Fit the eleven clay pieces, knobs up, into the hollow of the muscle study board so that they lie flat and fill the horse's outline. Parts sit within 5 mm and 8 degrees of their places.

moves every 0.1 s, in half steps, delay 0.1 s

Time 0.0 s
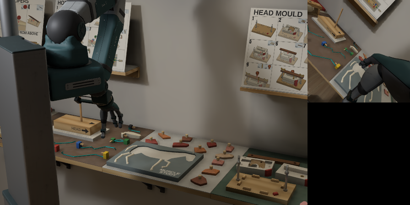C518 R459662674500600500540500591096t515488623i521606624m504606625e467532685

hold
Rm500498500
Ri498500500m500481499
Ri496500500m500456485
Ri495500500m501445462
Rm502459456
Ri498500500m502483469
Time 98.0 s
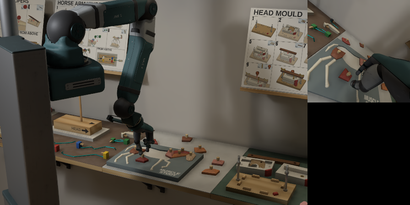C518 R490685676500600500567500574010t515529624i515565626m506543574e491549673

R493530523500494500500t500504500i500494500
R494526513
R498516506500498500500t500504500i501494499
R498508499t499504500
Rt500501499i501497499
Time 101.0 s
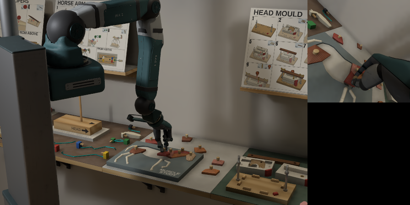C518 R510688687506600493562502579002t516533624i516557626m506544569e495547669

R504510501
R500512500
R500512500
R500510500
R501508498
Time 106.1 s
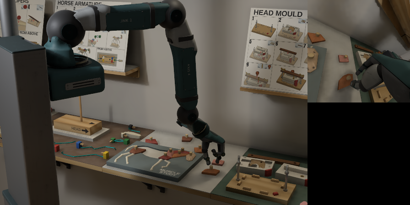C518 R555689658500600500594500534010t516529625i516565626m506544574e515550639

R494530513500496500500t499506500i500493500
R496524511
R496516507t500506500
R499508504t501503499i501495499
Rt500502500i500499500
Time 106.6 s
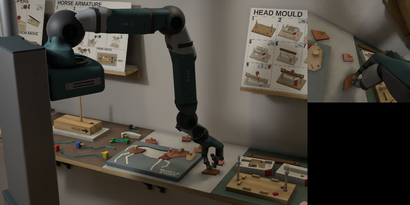C518 R554695660500600500593500536002t515534625i516558626m506544574e514556640

Ri500500499
Rt500502500i500500499
hold
Rt500502499
Rt500502499
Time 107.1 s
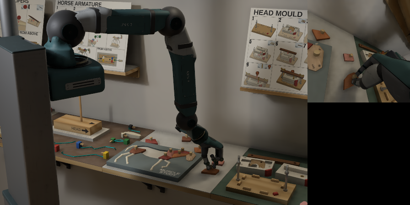C518 R554695660500600500593500536001t515535625i516558625m506544574e514556640

R500498500t500501500
R500492500i500501500
R498480499t500503499i500498499m500500499
R494464500i500497499m500500497
R482454505504504501500t500499500i500500501m500500501
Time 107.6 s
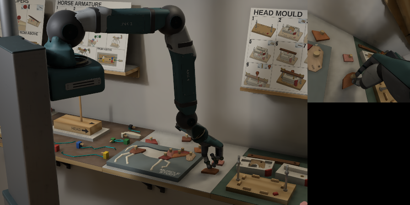C518 R553692660500600500593500536000t515538624i516557624m506544574e514552641

R458458508508510507500i500501501m500500501
R433470513514514510500i500502501
R411484517517518514500
R397496521518520516500
R393502522519520519500
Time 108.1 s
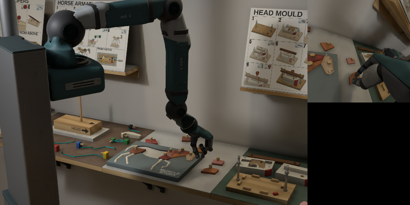C518 R538684663493599511597504526000t515536624i516558626m506544574e511543646

R390502523519520519500
R390502523518518518500
R390502523515516519500
R390502523515516519500
R397502523513514519500
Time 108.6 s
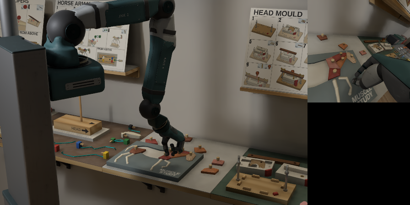C518 R510685669481594528598517511000t515536624i516558626m506544574e504545658

R412504521512510516500
R432506517509506513500
R457514512
R479520506503502505500
R493518504
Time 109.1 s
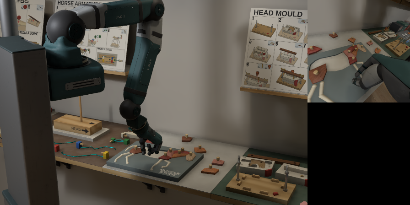C518 R492687673473589536596527506000t515536624i516558626m506544574e498550667

R497512503500500500500
R496508505500498500500
R496506507500496500500
R493504508500496500500
R493504508500496500500
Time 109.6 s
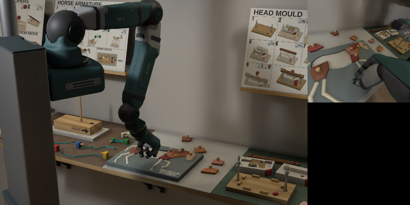C518 R491689674472589536596527507000t515536624i516558626m506544574e497552668

R495506509500496500500
R496506507t500492500i499507500
R496502505500498500500
Rt500494500
hold
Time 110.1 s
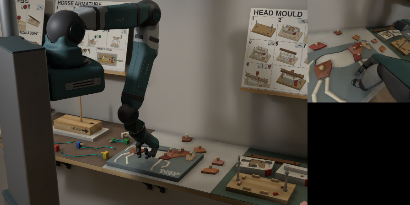C518 R489690676471589536596527509009t515530624i516563625m506544574e495553670

R500496500
R500490500
R500480500500498500500
R500468500499496498500
R500464500498488493500
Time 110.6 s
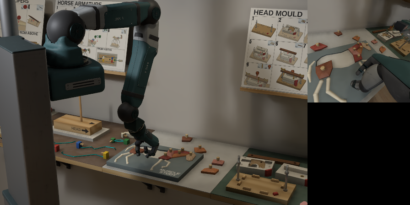C518 R489687676471589535596527510010t515529624i515564626m506544574e495549669

R500474500492472485500
R499486502487452475500
R501494504481434465500
R499496502477426458500
R498498501477428458500
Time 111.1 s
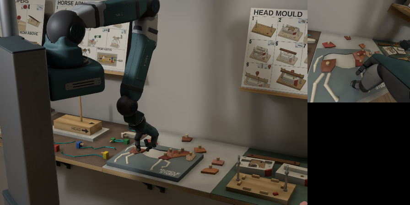C518 R490683675481597515589510545010t515529624i515564626m506544574e494545670

R496500501481442465500
R496502501487464479500
R498504501495482490500
R500506500
R500506500
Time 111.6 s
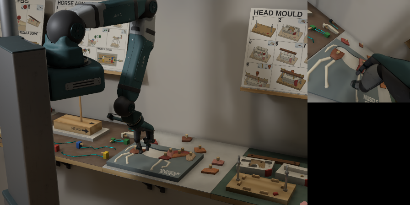C518 R490683675500600500568500573010t515529624i515564626m506544574e493547672

R498506499500500500500
hold
hold
hold
R502496501
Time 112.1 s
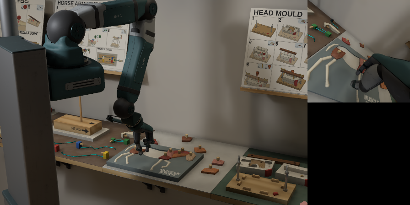C518 R490684675500600500568500574010t515529624i515564626m506544574e492548672

R502488501
R509472499500502500500
R520454496500506500500
R545436491500512500500
R565426484500518500500
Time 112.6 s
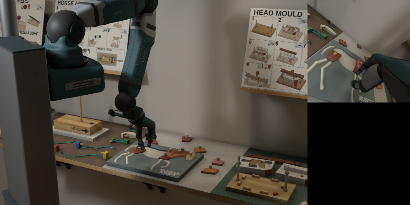C518 R495675674500600500571500571010t515529624i515564626m506544574e494538668

R574430483499520502500
R570442484500518500500
R550464488500512500500
R528484492
R512498495500502500500
